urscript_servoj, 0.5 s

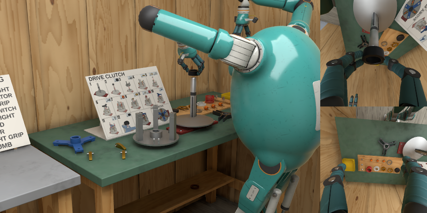R joints 129 98 -96 114 118 -100 -50, 348 -351 379, -1 -1 -100, -1 100 -1, 126, tips 0 -75 146, 12 74 147, -12 74 147. L joints 112 61 -90 117 -69 44 82, 400 -7 277, 8 -54 -84, 99 14 0, 45, tips 0 31 145, 12 -31 146, -12 -31 147. Torso joints 480. Base. Camera -708 1471 604, 64 -72 -26, -75 -66 -1
servoj([2.2532, 1.7165, -1.6801, 1.9814, 2.0580, -1.7423, -0.8666]) # right
rq_move(0) # right
set_thumb([0.000, -0.075, 0.146]) # right
set_index([0.012, 0.074, 0.147]) # right
set_middle([-0.012, 0.074, 0.147]) # right
servoj([1.9565, 1.0565, -1.5726, 2.0483, -1.2017, 0.7725, 1.4392]) # left
rq_move(164) # left
set_thumb([0.000, 0.031, 0.145]) # left
set_index([0.012, -0.031, 0.146]) # left
set_middle([-0.012, -0.031, 0.147]) # left
set_torso([0.480])
set_base([0.000, 0.000, 0.0000])

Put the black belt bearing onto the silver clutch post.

servoj([1.8637, 1.0059, -1.6567, 2.0642, -1.3700, 0.6640, 1.4979]) # left
rq_move(195) # left
set_thumb([0.000, 0.023, 0.143]) # left
set_index([0.012, -0.026, 0.145]) # left
set_middle([-0.012, -0.023, 0.145]) # left
